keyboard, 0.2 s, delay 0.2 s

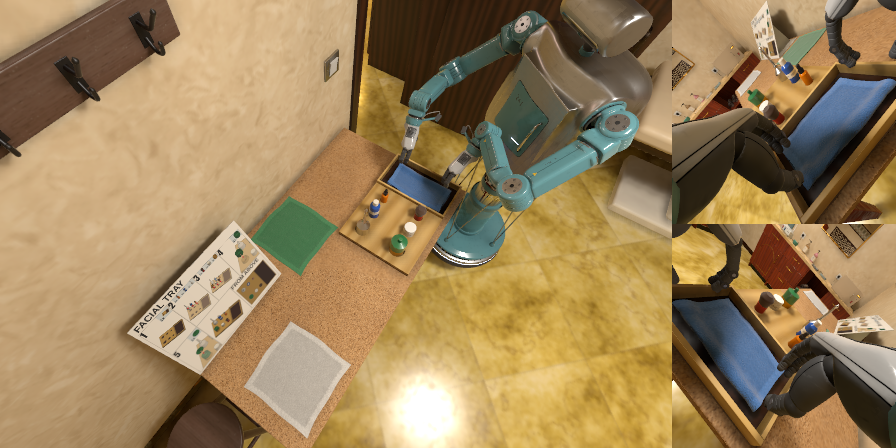R 305 1119 904, 0 100 0, -38 0 -93, 39, tips 15 20 124, 21 74 125, 4 74 126. L 469 1120 793, -1 100 -1, 72 1 69, 39, tips 15 -20 124, 21 -73 125, 4 -75 125. Base. Camera 1223, 1 89 46, 100 -1 0

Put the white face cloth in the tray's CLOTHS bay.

R> r7 e1 L> r6 s2 e1
